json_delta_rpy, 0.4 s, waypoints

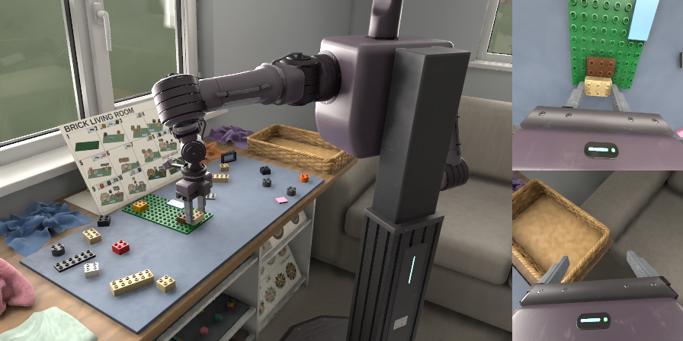R 450 -314 157, 65 -18 -74, -26 -96 1, 110. L 267 421 48, 0 0 -100, 55 -83 0, 47. Base. Camera -782 768 683, 81 -42 -41, -45 -89 3

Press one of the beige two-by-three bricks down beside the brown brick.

{"right": {"position": {"x": 0.3, "y": 0.0, "z": -0.2}, "rotation": {"roll": 0.0, "pitch": 0.1, "yaw": 0.0}}, "left": {"position": {"x": 5.7, "y": 1.7, "z": -7.1}, "rotation": {"roll": 0.1, "pitch": 0.5, "yaw": 0.4}, "grip": 0.33}, "base": {"forward": -0.1, "left": 0.0, "turn_left": 0.0}}
